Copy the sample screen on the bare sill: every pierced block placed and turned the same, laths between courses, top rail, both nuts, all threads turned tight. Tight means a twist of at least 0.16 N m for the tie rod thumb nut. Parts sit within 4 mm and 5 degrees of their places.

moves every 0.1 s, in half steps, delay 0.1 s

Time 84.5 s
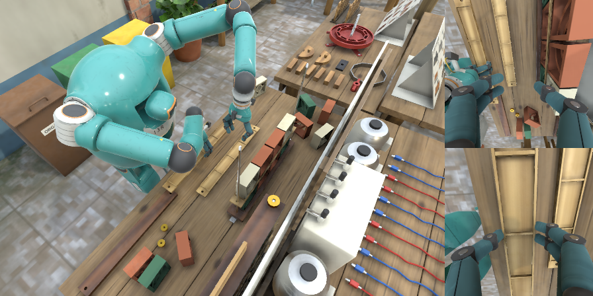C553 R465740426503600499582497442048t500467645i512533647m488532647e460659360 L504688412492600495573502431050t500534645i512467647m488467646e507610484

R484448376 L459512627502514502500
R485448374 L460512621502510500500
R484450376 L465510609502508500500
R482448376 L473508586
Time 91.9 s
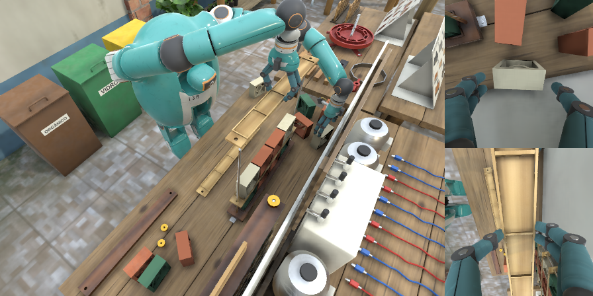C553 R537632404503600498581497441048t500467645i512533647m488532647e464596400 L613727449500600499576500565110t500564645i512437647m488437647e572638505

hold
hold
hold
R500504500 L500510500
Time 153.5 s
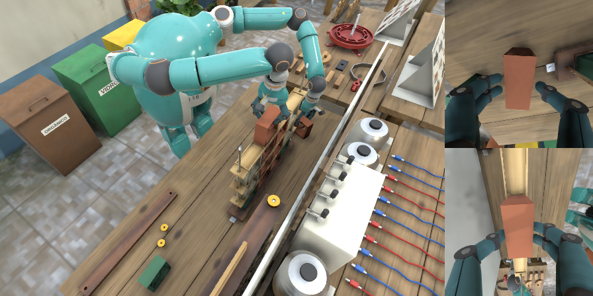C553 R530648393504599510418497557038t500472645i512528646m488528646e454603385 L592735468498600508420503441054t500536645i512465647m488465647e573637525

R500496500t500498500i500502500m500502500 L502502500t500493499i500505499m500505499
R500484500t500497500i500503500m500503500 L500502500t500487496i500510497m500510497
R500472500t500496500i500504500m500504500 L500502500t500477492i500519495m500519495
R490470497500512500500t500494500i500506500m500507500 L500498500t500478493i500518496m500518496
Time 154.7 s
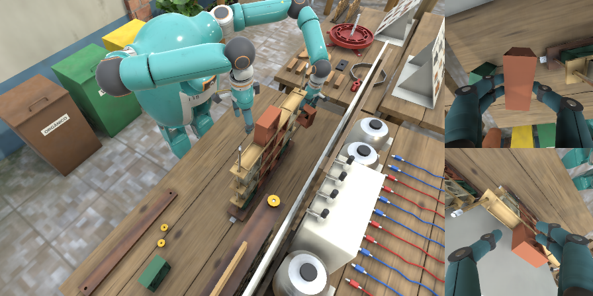C553 R506640379511599504483498599056t500463645i512536646m488536646e429594375 L590712470497600508424503436038t500527645i512472646m488472646e572627531

R418552431502566500500 L468378517502468500500e483448537
R422560429500560500500 L465380515502462500500e481454539
R422574427500558502500 L458388517502458500500e481460533
R424578425500558502500 L455394514502454500500e481466533
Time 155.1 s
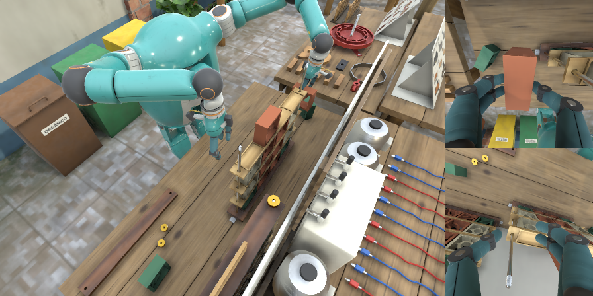C553 R489652363511599500531496595056t500463645i512536646m488536646e410596370 L583686473496600508441504419038t500527645i512472646m488472646e568615539

R426580426500556500500 L451396512504450502500e482466525
R428582426500554500500 L443392505504442502500
R430584426500554500500 L434392494504436502500
R430586426500554500500 L432398476504434502500
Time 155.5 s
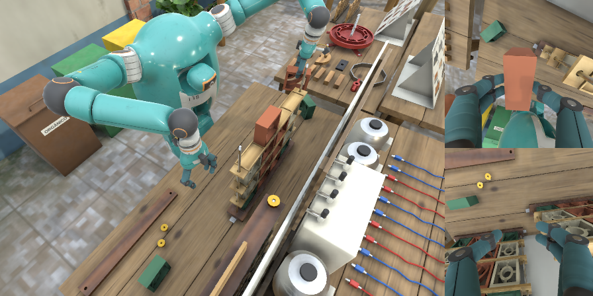C553 R474670347510599496567496574056t500463645i512536646m488536646e397602367 L571664475492599507477505403038t500527645i512472646m488472646e564608545

R430586426500554500500 L431404458504432502500
R432586424500554500500 L435418434504432502500
R434586424500556500500 L439434415504436502500e499458422
R436588424498556500500 L448454397502442502500e498462407
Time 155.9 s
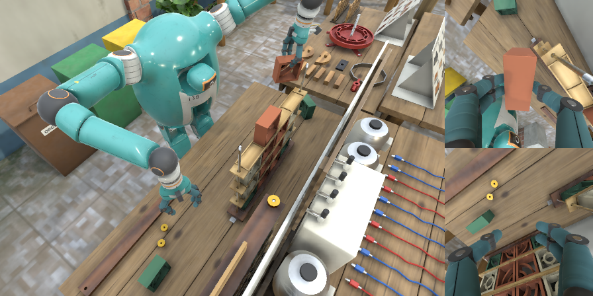C553 R461686333509599494589495546056t500463645i512536646m488536646e389610366 L558647467488599505520507402038t500527645i512472646m488472646e564601539

R436586424498558500500 L455468386502446502500e492466399
R434588424500560502500 L466486379502450504500e489476391
R436580420500562500500 L476492378500454502500
R436586422500564500500 L486506380500458502500
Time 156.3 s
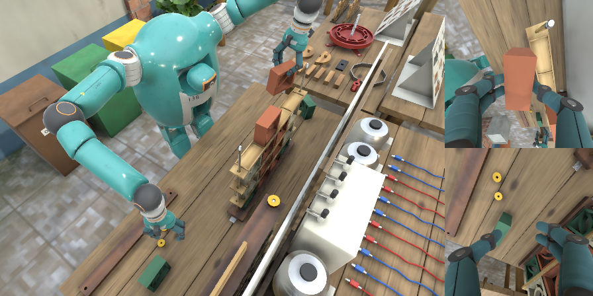C553 R445707314504600491600496498056t500463645i512536646m488536646e389618363 L547639440485599501560510421038t500527645i512472646m488472646e562594517

R438582427498562500500 L491512389500464502500
R449568438498554500500 L496514407500472500500
R460554450498544500500 L500514426498478500500
R475536468498528500500 L502512454498486500500
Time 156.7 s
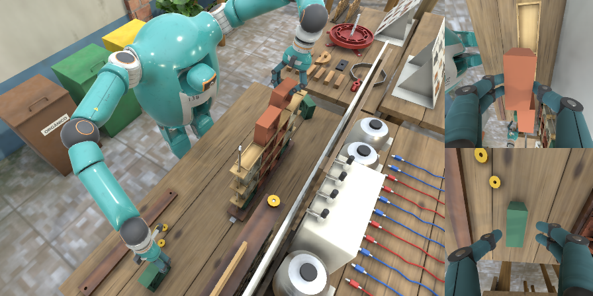C553 R433723299500600491590495456056t500463645i512536646m488536646e395630361 L545642418484599498578511438038t500527645i512472646m488472646e558594496

R487522485498514500500 L502512478498492500500
R496510496
hold
hold
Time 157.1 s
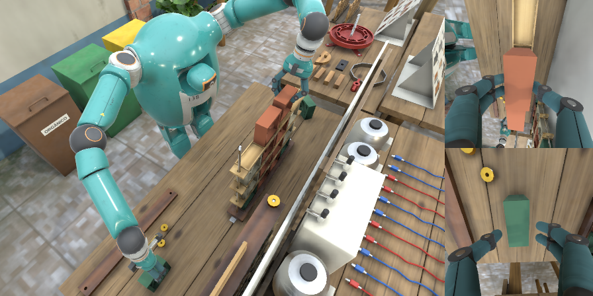C553 R430728296500599490585495447056t500463645i512536646m488536646e398636360 L545644413484599496581511442038t500527645i512472646m488472646e556595490

L500498500
R500502500 L500500500
R498510500 L502504498500500502500
R498520500502502502500 L502508498
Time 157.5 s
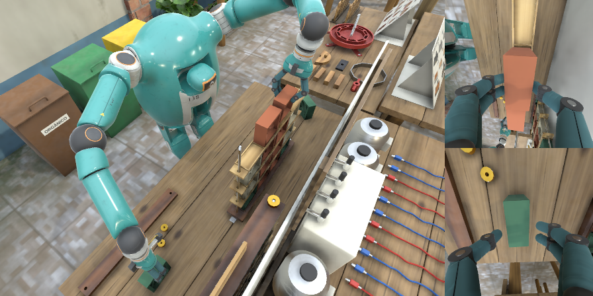C553 R430728295500599490585495447056t500463645i512536646m488536646e398636360 L545644413484599496581511442038t500527645i512472646m488472646e556595490

R500526500 L500510498500502502500
R502526500 L500506500
R498522500 L504502500
R500514500 L506500502
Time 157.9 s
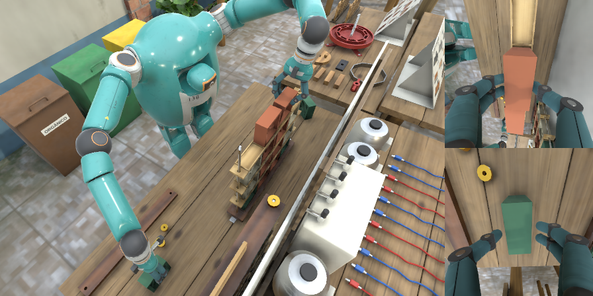C553 R430733295498600491584496446056t500463645i512536646m488536646e400640360 L546647413483598496580512442038t500527645i512472646m488472646e557597490

L504502504500498496500
L498506504499498492500
R498500500 L488506501497500490500
L486506501497500488500
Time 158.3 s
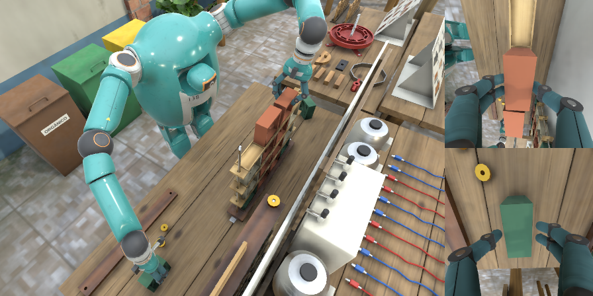C553 R430734295499600491584496447056t500463645i512536646m488536646e401642360 L546648413486599495581508442038t500527645i512472646m488472646e557596491

L490504501
hold
hold
Rt500504500i500496500m500496500 L500502500t500484495i500513496m500513496
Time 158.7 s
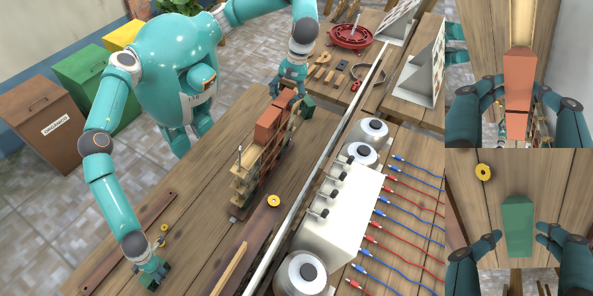C553 R430735295499600491584496447056t500463645i512536646m488536646e401642360 L545648413491599494582504442038t500527645i512472646m488472646e557595492

R500502500t500512500i500488500m500488500 Lt500495499i500505499m500505499
L500500500t500501500i500499500m500499500
R500502500t500502500i500498500m500498500 L500496500t500502500i500498500m500498500
R500502500t500508498i500494499m500494499 L500484500t500503500i500497500m500497500
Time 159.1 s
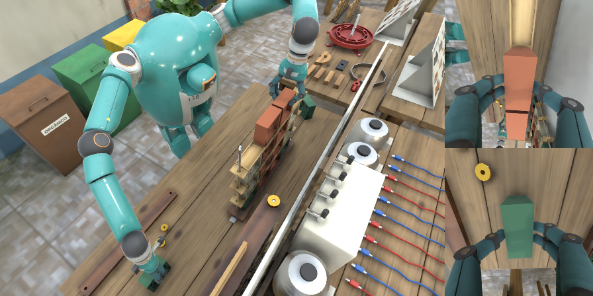C553 R430735296499600491584496447041t500471645i512529647m488529647e401642360 L545648414491599494581504442040t500529645i512472646m488472646e557595492

Rt500517494i500488496m500488496 L500470502500496500500t500504500i500496500m500496500
R500498500t500522492i500483495m500483495 L497464510500484500500t500507500i500494500m500494500
R500494500t500520493 L496466522500470498500e492470525
R502482500t500522493i500482495m500482495 L496470546500464498500
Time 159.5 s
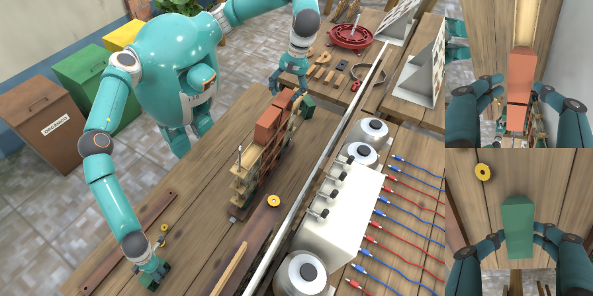C553 R430735296498600491584496447038t500472644i512528646m488528646e401642360 L544643415491599493586504449051t500534645i512466646m488466646e556593493

R504468502500496500500 L496474568500466500500
R511460517500486500500 L498482590500468500500
R519456534500474500500 L503494605500470500500
R530444553500460500500e467434505 L512512615502470500500
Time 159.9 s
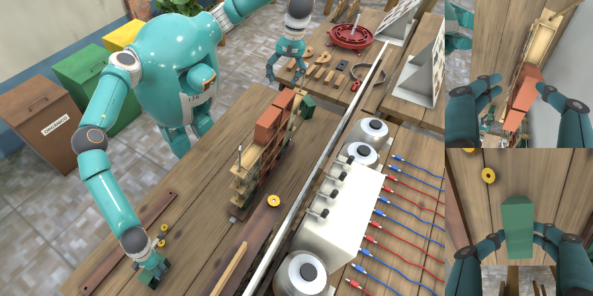C553 R431729298499600491588496453038t500472645i512528646m488528646e399638360 L544638430494599491596503472056t500537645i512464646m488464646e557587507

R540432568502446500500e465428509 L522530616502472500500
R550422578502436500500 L533546605502474500500
R551420585502432502500 L543560590502476502500
R553414585502432502500 L548570578500478500500
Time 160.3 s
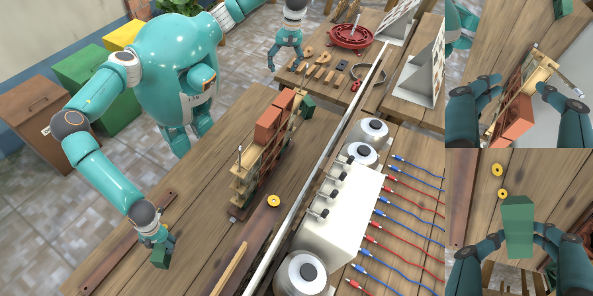C553 R440715313502600491600497492038t500472645i512528646m488528646e391624362 L550645454496599491600503492056t500537645i512464646m488464646e560591531

R553414585502430502500 L552580571502478500500e502538574
R551416585502430502500 L557586565502478500500e499538564
R551414587502430502500 L559588561500480500500e493540558
R553418587502430502500 L561594559500482500500
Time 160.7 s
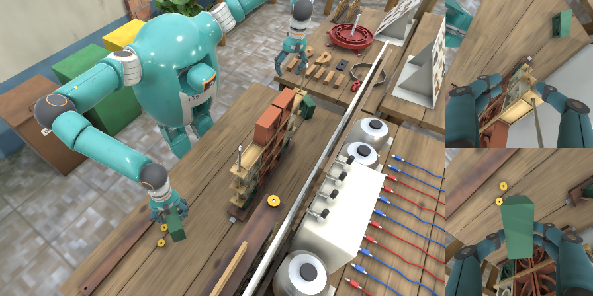C553 R450699329505600492593499537038t500472645i512528646m488528646e385613365 L560660467497599490600503507056t500537645i512464646m488464646e560600548

R553416587502430502500 L564594556500484500500
R553414585502430502500 L564594554500484498500
R553416585502430502500 L562594551500486498500
R555416585500430502500e532464507 L564596552500488498500
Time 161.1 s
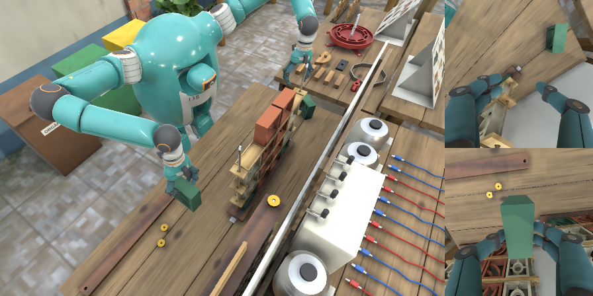C553 R462680350506600495557501582038t500472645i512528646m488528646e386607367 L575683480499600490598503521056t500537645i512464646m488464646e560608557

R557416583500428502500e540462507 L564594552500490500500
R560416579500428502500e548466506 L564594552500492500500
R564418578500426502500e556468507 L564594550500494498500
R570420570500422500500e568470508 L564596550500494498500
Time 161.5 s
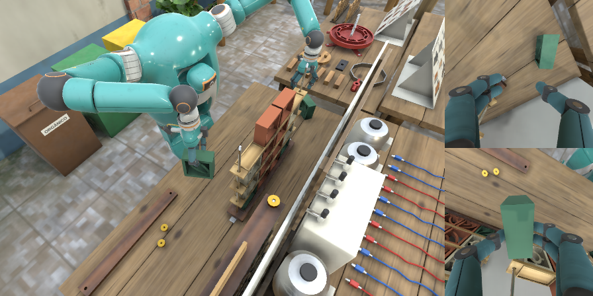C553 R474662368507600497507502600038t500472645i512528646m488528646e394600369 L589704491499600490596504528056t500537645i512464646m488464646e560613558

R579420563498420500500e577472511 L562590549
R587434543498422500500e589480512 L552582545
R592444524498424500500e593488514 L545564536500498498500
R586464499500436500500e587500513 L528544522
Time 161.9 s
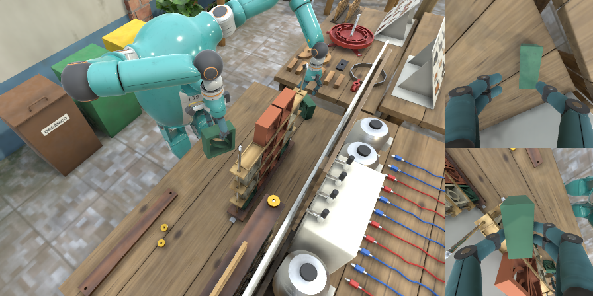C553 R489648379508600499457504590038t500472645i512528646m488528646e411594371 L601721500499600490595503530056t500537645i512464646m488464646e564618554

R575480486500450500500 L513526511
R560488479498464498500 L506512502
R548496478498474498500
R540498475498480498500
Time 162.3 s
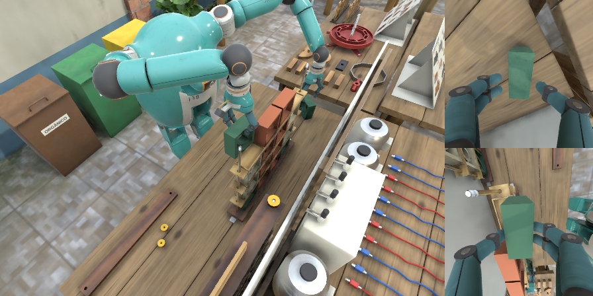C553 R507643377507600502424505565038t500472645i512528646m488528646e427595374 L605728503500600491595503530056t500537645i512464646m488464646e566621551

R536502477498484500500
R526506482500490500500
R515508489500494500500
hold
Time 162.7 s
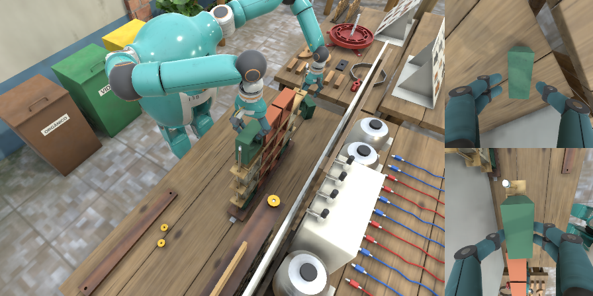C553 R514644373507600502418504556038t500472645i512528646m488528646e436598375 L605728503500600491595503531056t500537645i512464646m488464646e566621551

R500500500498500498500
R500498500
hold
L500502500
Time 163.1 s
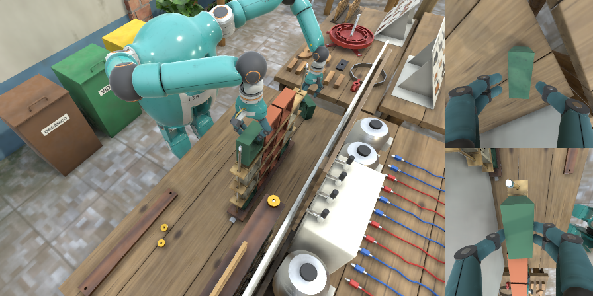C553 R514644373508600502417506556038t500472645i512528646m488528646e436598375 L605728503500600491595503531056t500537645i512464646m488464646e566621551

R500504500498500498500 L500510502
R500510500 L502520502
R500510500498502498500 L502526500
R500506500 L500526500
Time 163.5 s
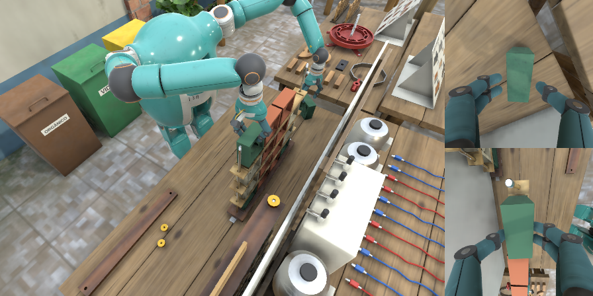C553 R514646372509600501417507556038t500472645i512528646m488528646e435599375 L605731503500600491595502531056t500537645i512464646m488464646e567622550

R498502504 L500520500
R497502508 L500514500
R502502504504500502500
R504504498508500505500
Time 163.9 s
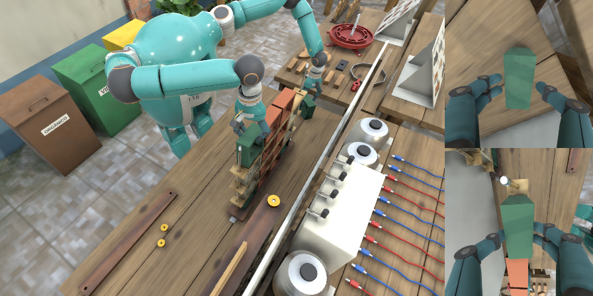C553 R514647373509600501418507557038t500472645i512528646m488528646e434599374 L605735503500600491595503531056t500537645i512464646m488464646e568624548

R507506493509500507500
R505506488509502507500 L500500500
R503504492
R500502498502500500500
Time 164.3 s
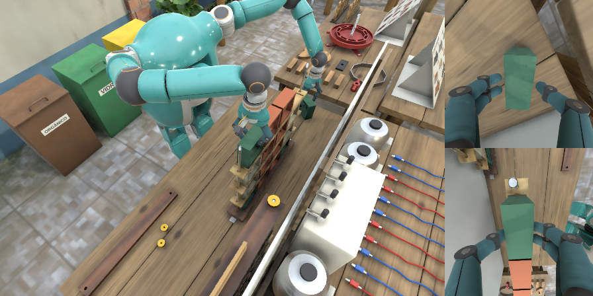C553 R515649371505600507418500558038t500472645i512528646m488528646e438601375 L605735503500600491595503531056t500537645i512464646m488464646e568624548

hold
hold
R500502498t500516495i500487497m500487497 L500502500t500496500i500504500m500504500
Rt500506499i500495499m500495499 Lt500488500i500512500m500512500
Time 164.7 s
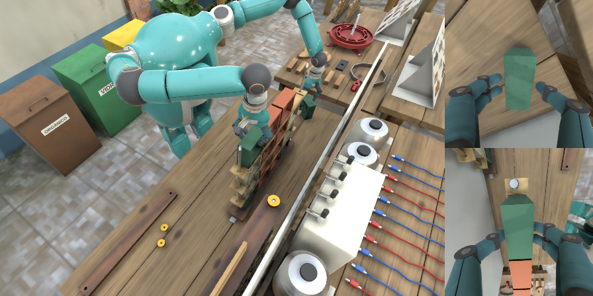C553 R515649371505600508418500557038t500472645i512528646m488528646e439602375 L605735503500600491595503531056t500537645i512464646m488464646e568624548

R500500500t500499500i500501500m500501500 L500502500
R500496500t500498500i500502500m500502500 Lt500497500i500502500m500502500
R500484498t500497500i500503500m500503500 L500502500t500492498i500506499m500506499
R498470500t500496500i500504500m500504500 Lt500483494i500512496m500512496
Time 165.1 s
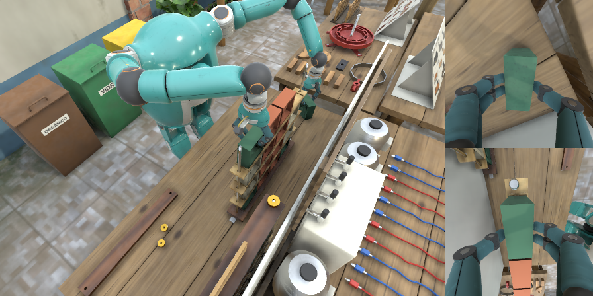C553 R515649371505600508418500557042t500470645i512529646m488529646e439602375 L605735503500600491595503531041t500530646i512472647m488472647e568624548

R486462503t500488500i500512500m500512500 L500500500t500478492i500517495m500517495
R470462501i500510500m500510500 L500494500t500479493
R444464499 L500482498t500478493i500518495m500518495
R422470499500500502500 L496470496e493478507
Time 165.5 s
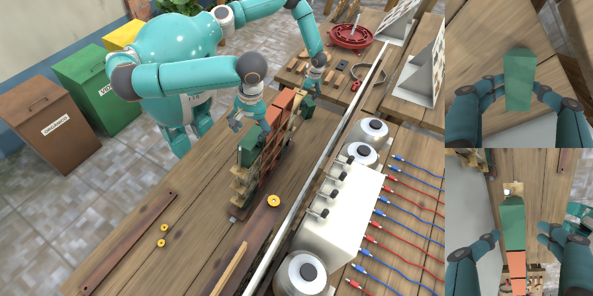C553 R511641372505600507418500557062t500460645i512539646m488539646e436599375 L605735503500600491595503531038t500528645i512472646m488473646e568624548

R404488494 L483458489500506500500
R397512487500500502500e400498477 L467448481500512502500
R397538481500500502500e397508479 L451432468500520502500
R403556480 L437416459500524502500
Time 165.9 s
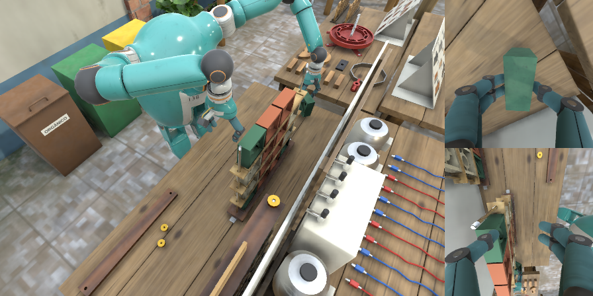C553 R493639370505600507418500557066t500458645i512541646m488541646e417596370 L602727501499600491596503526038t500528645i512473646m488473646e566620551

R408574476500500502500 L428408454500528504500
R410580474498500502500 L426402452502528504500
R412588475 L426402450502528504500
R416590473500500502500 L426402450502528504500
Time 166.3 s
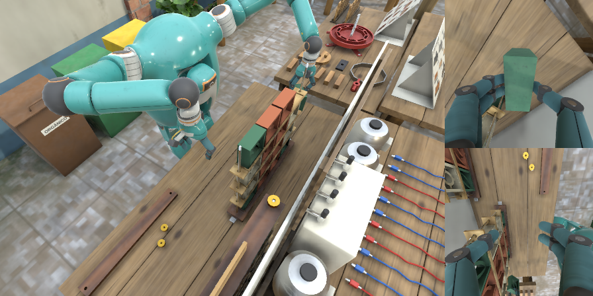C553 R471656364504600505418500557066t500458645i512541646m488541646e397602367 L585706491496600492600505505038t500528645i512473646m488473646e562614557

R418592471 L426402450502528504500
R420594471500500502500 L428402448502528502500e498474482
R422596471 L428402446502528502500e503470470
R424594470498500502500 L430402446502526504500e505464462
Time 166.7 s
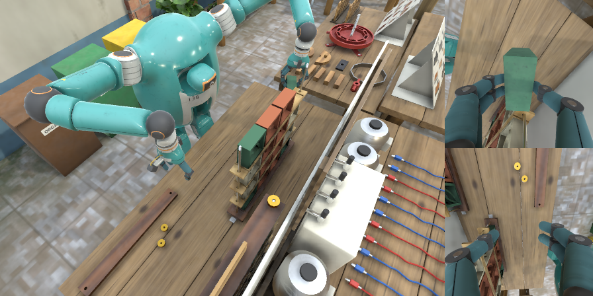C553 R455674359502600505418499558066t500458645i512541646m488541646e380610368 L571688481493600494599506486038t500528645i512473646m488473646e560609556

R422598469 L432404444502526504500e506462450
R424596468 L437402440502526504500e505458442
R424598468 L441404435502526504500e504458434
R426596468498500502500 L450404430502526502500e498452424
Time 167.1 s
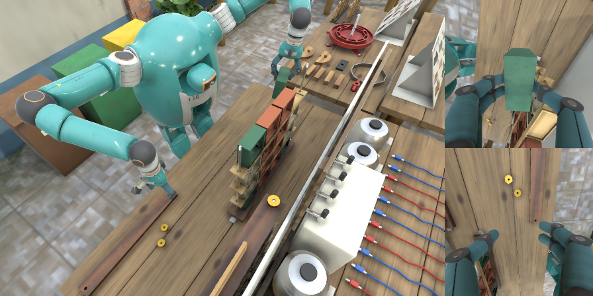C553 R439695352502600505418499557066t500458645i512541646m488541646e370615371 L556667469490599497594508467038t500528645i512473646m488473646e561601546

R427596466 L467410421502524502500
R425598464 L487420415502522502500
R425598466498500502500 L511442417502518502500
R427596466 L530462424500514500500
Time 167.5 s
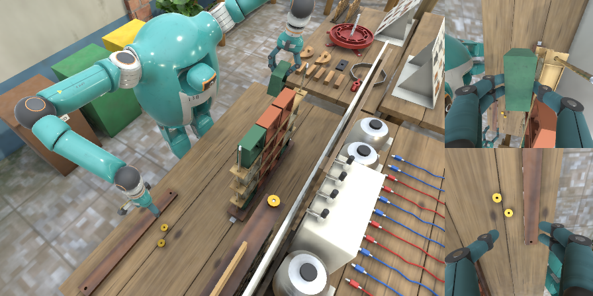C553 R421719344501600504418498558066t500458645i512541646m488541646e365620372 L548646451488599500586510449038t500528645i512473646m488473646e561592528

R429596464e507528491 L539482439500508500500
R429594464498500502500 L540490453500504500500
R438580469 L537498463
R450564476496500502500 L533500469498502500500
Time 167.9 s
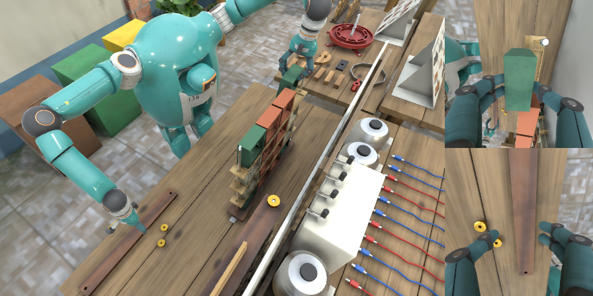C553 R406739336499600503418498557066t500458645i512541646m488541646e367627370 L556643438488599502583511445038t500528645i512473646m488473646e560591513

R469544483 L524504478
R483528493 L517508489
R494512498 L508506497
R498504500
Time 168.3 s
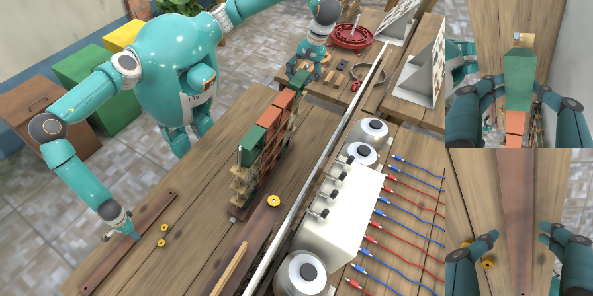C553 R400748332499600501418498557066t500458645i512541646m488541646e368633369 L560644434487599501582511444038t500528645i512473646m488473646e561593508

hold
hold
L498504500502500498500e496494498
L498508500e496494496
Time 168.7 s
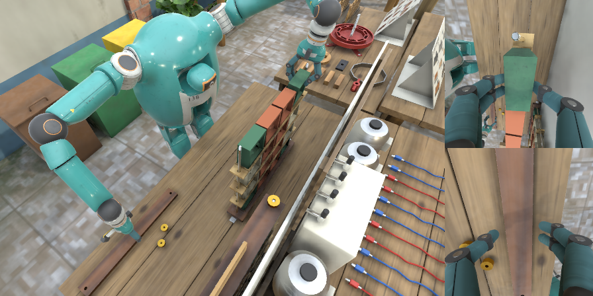C553 R400748332499600501418498558066t500458645i512541646m488541646e368633368 L561644434488599501582511444038t500528645i512473646m488473646e561593508

L498508498
L498506498
L500504496
L501502494
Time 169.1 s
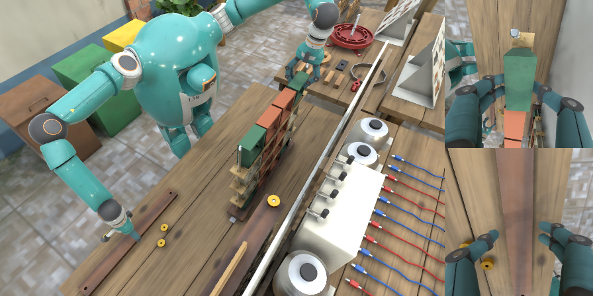C553 R400748332499600501418498558066t500458645i512541646m488541646e368633368 L560647434489599502582511444038t500528645i512473646m488473646e561593508

L498502496496502498500
L496504504492502495500
L495504512491502493500
L495506514491502493500
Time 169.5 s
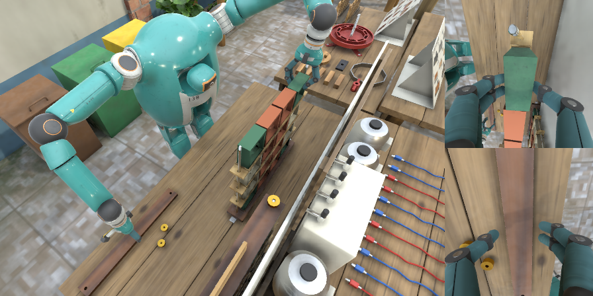C553 R400748332499600501418498558066t500458645i512541646m488541646e368633368 L560648434491600499582507443038t500528645i512473646m488473646e561593509

L495504508
L498502502498500500500
hold
hold
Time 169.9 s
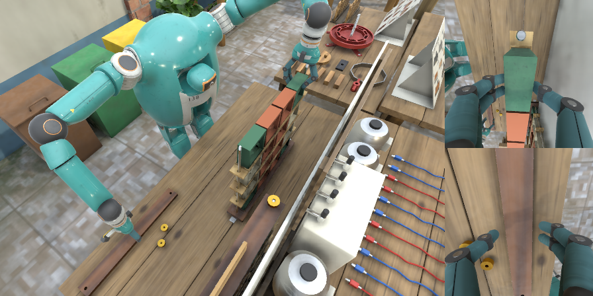C553 R400748332499600501418498558066t500458645i512541646m488541646e368633368 L560648435493600495582502442038t500528645i512473646m488473646e561593513

R500510500
R502520502
R502526502
R500524500
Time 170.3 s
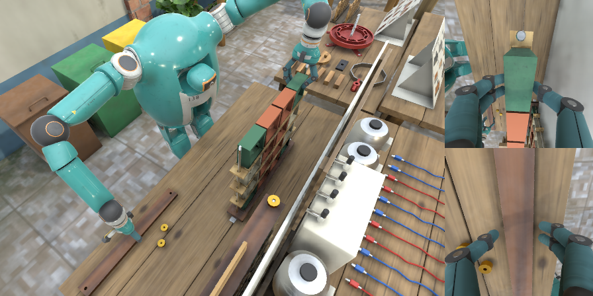C553 R400750333499600501418498558066t500458645i512541646m488541646e369635368 L560648435493600495582503442038t500528645i512473646m488473646e561593513

R500520500
R500514498
hold
hold
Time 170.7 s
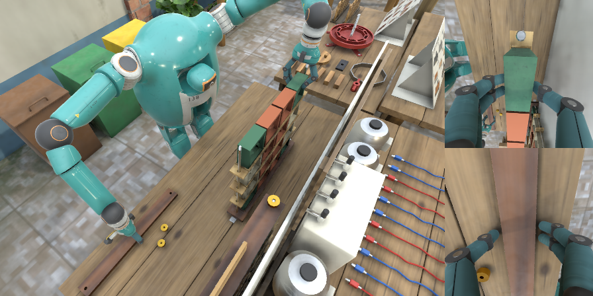C553 R400755333499600501418498558066t500458645i512541646m488541646e371638367 L560648435493600495582503442038t500528645i512473646m488473646e561593513

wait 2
R500500500t500505500i500496500m500496500 Lt500483495i500513497m500513497
R500502500t500512500i500488500m500488500 Lt500494499i500504499m500504499
Rt500506500i500496500m500496500 L500500500t500501500i500499500m500499500
R500502500t500502500i500498500m500498500 L500496500t500502500i500498500m500498500
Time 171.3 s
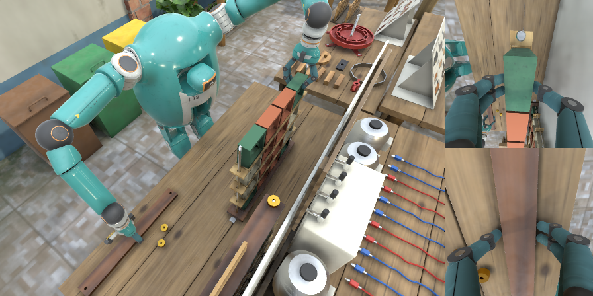C553 R400755333499600501418498558058t500462645i512537646m488537646e371638367 L560648435493600495582503442039t500528645i512472646m488473646e561593513

R500504500t500502500i500498500m500498500 L500486500t500503500i500497500m500497500
Rt500511498i500491499m500491499 L498474502t500503500i500497500m500497500
R500500500t500520495i500484497m500484497 L494470505500502500500
R500494500t500523493i500482496m500482496 L489472513500504500500m500498500
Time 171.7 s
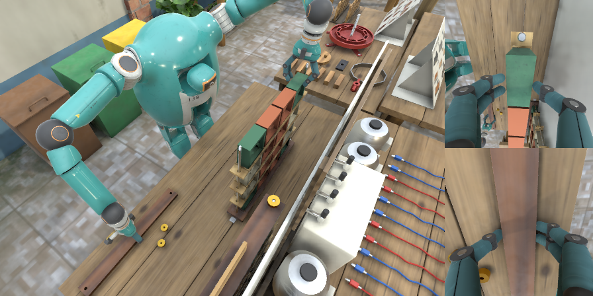C553 R400755333499600501418499558050t500467645i512534646m488534646e371638367 L559645435493600495582503442046t500532645i512469646m488469646e561592513

R500474500500498500500 L480468524500508500500t500501500i500499500
R502450500t500523493i500481496m500482496 L467464539500514500500t500501500i500499500m500498500
R508428503500496500500 L447470560500522500500t500502500
R511410507500492500500t500523494 L429482578500530500500i500499500e492490566
